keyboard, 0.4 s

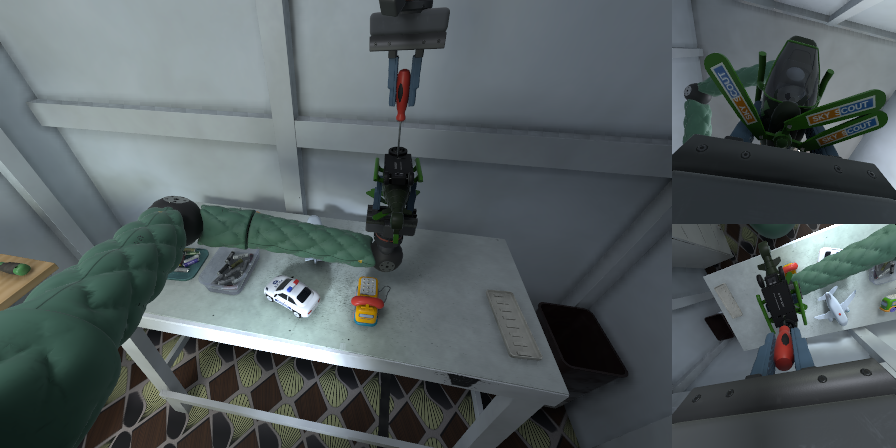R 116 133 506, 6 100 -3, -97 7 24, 22. L 125 296 488, 0 -100 1, -99 0 16, 57. Base. Head 9 39. Camera 689, 0 64 77, 100 0 0

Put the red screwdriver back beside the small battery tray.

R> a1 r6 x22 L> x10
